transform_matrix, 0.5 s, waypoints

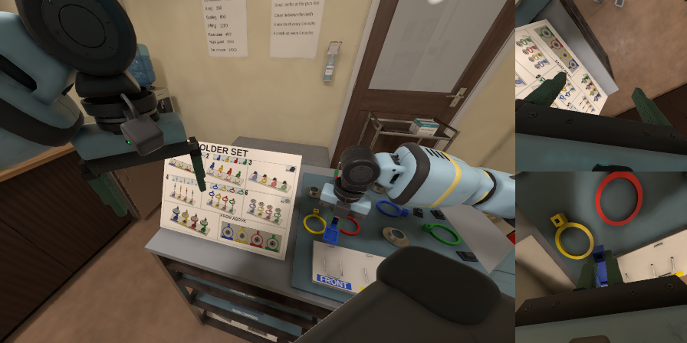R 360 -382 936, 0 -1 -100, -83 -56 0, 16. L 432 5 1161, 0 0 -100, 0 100 0, 110. Base. Camera 179 -40 1357, 72 -37 -59, -45 -89 0
right matrix: 0.563 -0.827 0.004 0.360 -0.827 -0.563 -0.008 -0.382 0.008 0.001 -1.000 0.936; gripper: 0.016
left matrix: -1.000 -0.001 0.001 0.432 -0.001 1.000 -0.002 0.005 -0.001 -0.002 -1.000 1.161; gripper: 0.110
base: 0.000 0.000 0.000

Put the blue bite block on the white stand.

right matrix: 0.733 -0.680 0.001 0.311 -0.680 -0.733 -0.004 -0.341 0.003 0.002 -1.000 0.916; gripper: 0.009
left matrix: -1.000 -0.001 0.002 0.432 -0.001 1.000 -0.002 0.005 -0.002 -0.002 -1.000 1.161
